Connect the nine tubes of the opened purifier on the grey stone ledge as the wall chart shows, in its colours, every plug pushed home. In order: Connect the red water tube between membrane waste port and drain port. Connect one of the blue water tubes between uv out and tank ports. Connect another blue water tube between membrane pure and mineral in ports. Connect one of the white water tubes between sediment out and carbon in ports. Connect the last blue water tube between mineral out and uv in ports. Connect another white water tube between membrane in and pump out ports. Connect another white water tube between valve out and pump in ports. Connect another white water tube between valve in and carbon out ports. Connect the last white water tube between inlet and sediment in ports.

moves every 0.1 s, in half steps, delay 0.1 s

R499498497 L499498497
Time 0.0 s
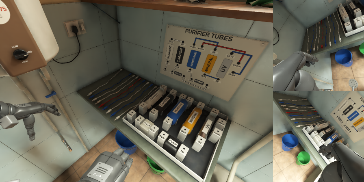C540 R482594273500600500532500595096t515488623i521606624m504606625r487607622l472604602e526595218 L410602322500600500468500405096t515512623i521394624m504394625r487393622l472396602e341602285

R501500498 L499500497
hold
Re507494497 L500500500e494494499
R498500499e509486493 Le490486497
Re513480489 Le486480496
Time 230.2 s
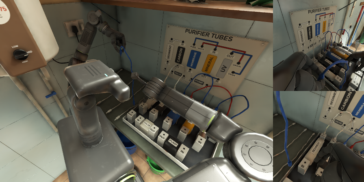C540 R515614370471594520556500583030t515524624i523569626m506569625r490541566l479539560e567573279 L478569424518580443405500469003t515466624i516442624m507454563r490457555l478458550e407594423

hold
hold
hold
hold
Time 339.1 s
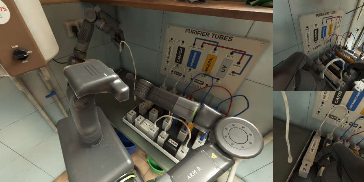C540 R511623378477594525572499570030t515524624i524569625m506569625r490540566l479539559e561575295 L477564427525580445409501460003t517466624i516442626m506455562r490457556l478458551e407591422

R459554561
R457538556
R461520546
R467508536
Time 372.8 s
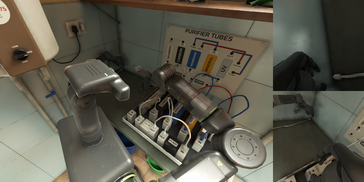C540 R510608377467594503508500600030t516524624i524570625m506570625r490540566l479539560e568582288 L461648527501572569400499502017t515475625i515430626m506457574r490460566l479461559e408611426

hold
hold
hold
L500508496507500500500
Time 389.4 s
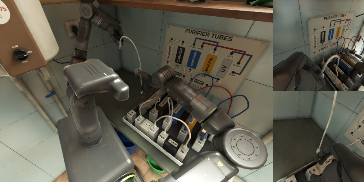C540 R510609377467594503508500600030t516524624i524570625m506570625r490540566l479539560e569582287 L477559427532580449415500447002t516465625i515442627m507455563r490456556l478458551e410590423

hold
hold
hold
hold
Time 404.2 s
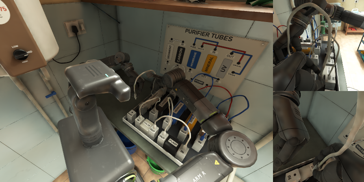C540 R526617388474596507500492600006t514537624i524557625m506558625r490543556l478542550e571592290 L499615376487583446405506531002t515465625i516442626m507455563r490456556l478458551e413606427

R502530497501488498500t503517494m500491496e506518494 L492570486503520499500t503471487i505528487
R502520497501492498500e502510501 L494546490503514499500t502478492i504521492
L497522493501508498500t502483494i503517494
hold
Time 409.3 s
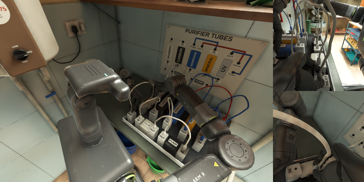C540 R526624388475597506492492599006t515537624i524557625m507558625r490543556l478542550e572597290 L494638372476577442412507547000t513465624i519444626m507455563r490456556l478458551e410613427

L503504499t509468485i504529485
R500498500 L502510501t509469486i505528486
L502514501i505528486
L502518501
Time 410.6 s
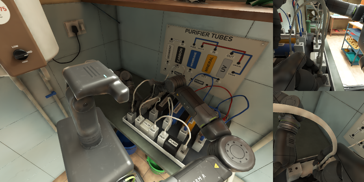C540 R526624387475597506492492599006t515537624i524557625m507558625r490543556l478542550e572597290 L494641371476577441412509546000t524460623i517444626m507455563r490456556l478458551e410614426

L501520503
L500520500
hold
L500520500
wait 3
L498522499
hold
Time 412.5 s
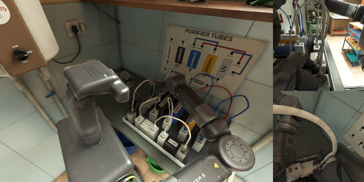C540 R526624387475597506492492599006t515537624i524557625m507558625r490543556l478542550e572597290 L495641371478577441412510546000t524461623i517445626m507455563r490456556l478458551e410614426

L497518498
L497508498
L497500498
L498496499t496482492i503522490
L500496500t499494498i501508497
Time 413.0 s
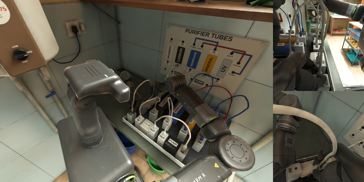C540 R527624388474597506492492599006t515537624i524557625m507558625r490543556l478542550e572597290 L494641370477577441412508546000t523460623i517445626m507455563r490456556l478458551e410614426

L501496498t502501500i500499500
Lt502502500
Lt502502500i500499500
Lt501502500i500498500
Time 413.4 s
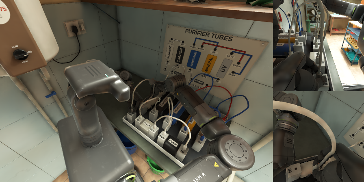C540 R526624388475597506492492599006t515537624i524557625m507558625r490543556l478542550e572597290 L494640370476578442412507547000t523462623i517443626m507455563r490456556l478458551e410614426

Lt499506500i499493499m500500502r500501501l500501501
Lt494512501i498489499r500500503l501502504
Lt492512501i498492500m500501507r500501505
Lt493505501i499496500m500503506r500502507l501502505
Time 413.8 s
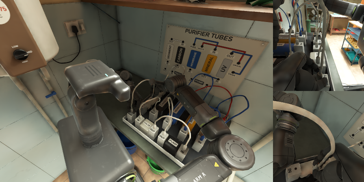C540 R527624388474597506492492599006t515537624i524557625m507558625r490543556l478542550e572597290 L494640371476578442412507547007t523468624i516437625m507455564r490457557l478459552e410614426

Lm500501507l500500503
Lm500500505r500501502l500500503
Lt499499500r500500502
Lr500500502
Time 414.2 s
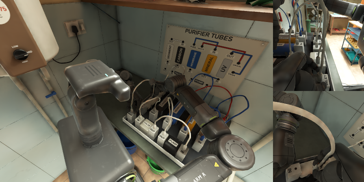C540 R527624388474597506492492599006t515537624i524557625m507558625r490543556l478542550e572597290 L494640371476578442412507547014t516474625i515433625m507457572r490459563l478460557e410614426

Lm499500501l501500501
Lr500501501
L501496498502500501500r500501501
L502490501504500505500l500501501
L501484503505500508500e510488503
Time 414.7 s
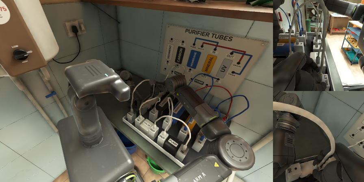C540 R527624388474597506492492599006t515537624i524557625m507558625r490543556l478542550e572597290 L494640371475578442412507547014t515474625i515433625m506457574r490460566l479460559e410614426

L501482503506500510500
L500486500504500509500
hold
hold
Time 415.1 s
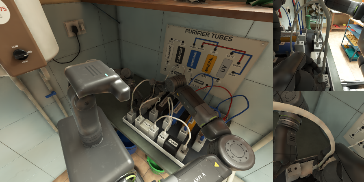C540 R527624388474597506492492599006t515537624i524557625m507558625r490543556l478542550e572597290 L494638372471578444412500547014t515473625i515433625m506457574r490460566l478461559e413612427

hold
Lt500494500i500504500
hold
Li500504500
Lt500495500i500505500
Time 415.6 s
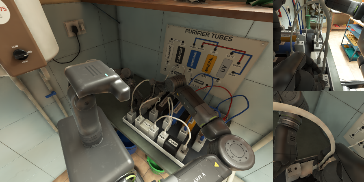C540 R527624388474597506492492599006t515537624i524557625m507558625r490543556l478542550e572597290 L494638372471578444412500547007t515468625i516436625m506457574r490460566l478461559e413612427

Lt500495500
Lt500495500i500505500
Lt500498499i500501499
Lt500492497i501507497m500500499r500500499l500500499
L499498497t501486495i502513495m500500497r500500497l501500497
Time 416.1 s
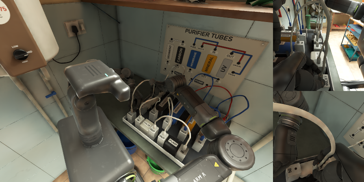C540 R527624388474597506492492599006t515537624i524557625m507558625r490543556l478542550e572597290 L494637372471578444412500547003t515466625i515439626m506457574r490460566l478461559e413612427

Lt502482493i503517494
Lm500500497r500500497
L501496498t501483494m500500497r500500497l501499498
Lm500500497l501499498
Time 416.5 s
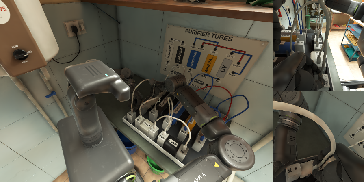C540 R527624388474597506492492599006t515537624i524557625m507558625r490543556l478542550e572597290 L494638372471578444412500547001t516464624i516440625m506456571r490460563l479461556e413612427

Lm500500497r500500497l500500498
Lm500500497r500500497l500500498
Lt502480493i503519493m500500497l500500498
L499500497t503474489i504525489m500500497r500499498l500499498
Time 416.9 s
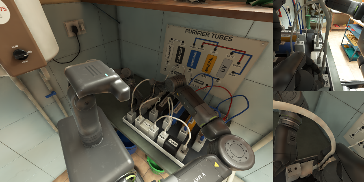C540 R527624388474597506492492599006t515537624i524557625m507558625r490543556l478542550e572597290 L494638372471578444412500547001t515465624i516441625m506456566r490460559l479460553e413612427

L499502497t503473488i504526488m500500497r500499498
L501506498t503472488m500499498l500499499
L501508498m500499498r499499499l500499499
L501510498t503473488r499499499
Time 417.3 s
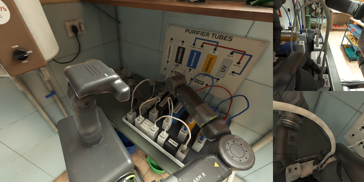C540 R527624388475597506492492599006t515537624i524557625m507558625r490543556l478542550e572597290 L494638372471578444411500546001t516464624i517441625m506455563r490459557l479459552e413612427

L499512497l500499499
L499514497
L499514497r500498499
hold
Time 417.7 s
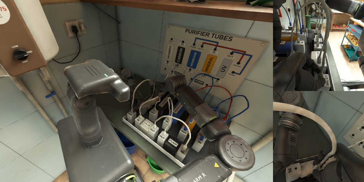C540 R527624388474597506492492599006t515537624i524557625m507558625r490543556l478542550e572597290 L495638372471578444411500546001t518464624i517441625m506455563r490459556l478458551e413612427

L499512497
hold
hold
L499512497
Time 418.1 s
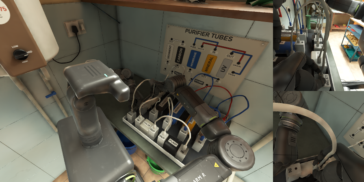C540 R526624388474597506492492599006t515537624i524557625m507558625r490543556l478542550e572597290 L495639372471578444411500546001t519464624i518441625m506455563r490457556l478458551e413612427

L499512497
L499512497t499473489i503526488
L498512499
hold
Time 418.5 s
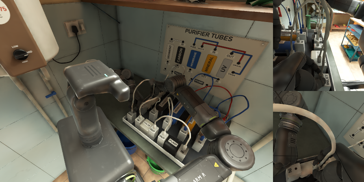C540 R526624388475597506492492599006t515537624i524557625m507558625r490543556l478542550e572597290 L495640372471578444411501546001t519464624i517441625m506455563r490457556l478458551e413612427

hold
L499508497
L499504497
L499500497
L498498499t498479492i502520492
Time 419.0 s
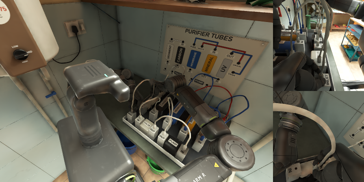C540 R526624388474597506492492599006t515537624i524557625m507558625r490543556l478542550e572597290 L495639372471578444411500546001t518464624i517441625m506455563r490457556l478458551e413612427

Lt500493498i501507498
Lt501500500i501500500
Lt501501500i501499500
L499500497t501502500i500499500
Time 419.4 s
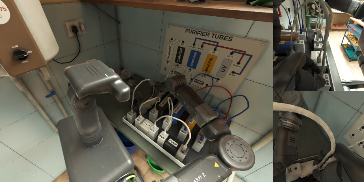C540 R527624388474597506492492599006t515537624i524557625m507558625r490543556l478542550e572597290 L494639372471578444412500547003t518465625i517440625m506455563r490457556l478458551e413612427

Lt500502500i500498500
Lt499507500i500495500m500500502r500501501l500501501
Lt498506500i499493500m500501506r500501502
Lt498505500i499496500m500502507r500502506l501502505
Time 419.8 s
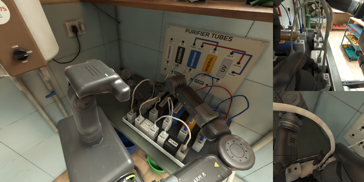C540 R527624388474597506492492599006t515537624i524557625m507558625r490543556l478542550e572597290 L494639372471578444412500547012t518471625i517434626m506456565r490458557l478459552e413612427

Lt498502500i499499500m500501507r500501504l500501503
Li499501500m500500503r500501507l501501506
Lm500500502
Lm500500502r500501504l501501504
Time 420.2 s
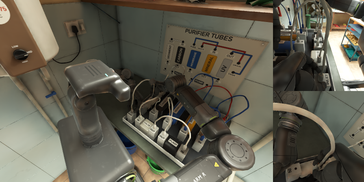C540 R527624388474597506492492599006t515537624i524557625m507558625r490543556l478542550e572597290 L494639372471578444412500547014t516473625i516433626m506457571r490459563l478460557e413612427

hold
Lt499500500m500500502r500500501
Lm500499502
L502496501
L503490507
L509480517
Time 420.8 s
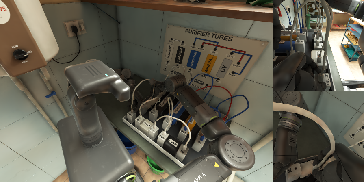C540 R527624388474597506492492599006t515537624i524557625m507558625r490543556l478542550e572597290 L495639372471578444412500547014t515474625i515433626m506456574r490460566l479461559e413612427

L514468527
L514458539
L506450545
R498496496 L487450553
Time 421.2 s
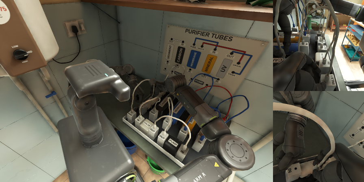C540 R527624388474597506492492599006t515537624i524557625m507558625r490543556l478542550e572597290 L497633379471578444411500547014t515474625i515433626m506456574r490460566l479461559e415612428

R493494496 L464454560
R480492495502498501500 L447468569500498500500
R464494495 L439488575
R449504495500496500500 L442510573
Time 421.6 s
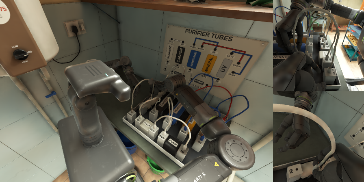C540 R525623388474596506491491599006t515537624i524557625m507558625r490543556l478542550e572596290 L490626391472578444411500546014t515474625i515433626m506456574r490460566l479461559e411610427

R445518495500496500500 L456526567
R452528495500496500500 L472532551502500501500
R468528495 L487530534
R481518496502498501500 L496520514
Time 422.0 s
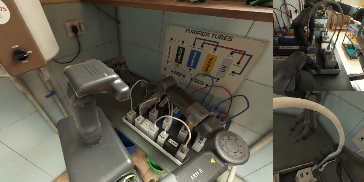C540 R515627387474596505489492599006t515537624i524557625m507558625r490543556l478542550e570596293 L482631403472578444411500545014t515474625i515433626m506456574r490460566l479461559e403611424

L500510504500500500500
hold
hold
hold
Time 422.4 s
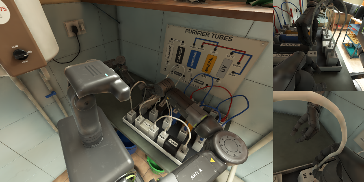C540 R514629387474596506488491599006t515537624i524557625m507558625r490543556l478542550e570598293 L482633405472578444411500545014t515474625i515433626m506456574r490460566l479461559e403612424

R498508499498500496500
R496516500496500495500
R493522500495500492500
R496518500
R497516498
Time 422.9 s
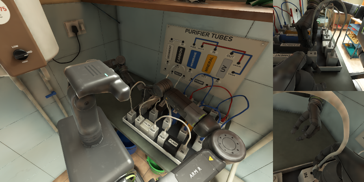C540 R513632387476597504488493599006t515537624i524557625m507558625r490543556l478542550e570597295 L482633405472578444411500545014t515474625i515433626m506456574r490460566l479461559e403612424

R499514497
R499514497
R499512497
R499510497
